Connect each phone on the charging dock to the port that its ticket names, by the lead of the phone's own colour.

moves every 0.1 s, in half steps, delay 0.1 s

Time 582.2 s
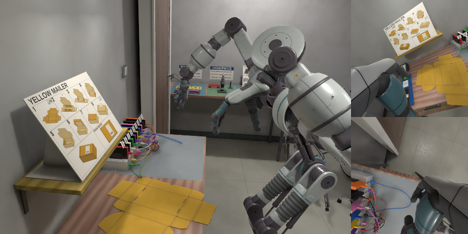C521 R506649703466548419526588541023t524528633i525589635m508554593e599518718 L553588461499600500600501510119t521514652i530370654m506370654e648607410

hold
hold
hold
hold
hold
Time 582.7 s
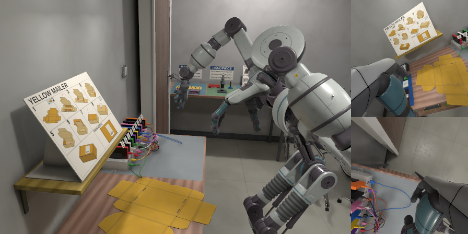C521 R506649703466548419526588541023t524528633i525589635m508554593e599518718 L553588461499600500600501510119t521514652i530370654m506370654e648607410

done
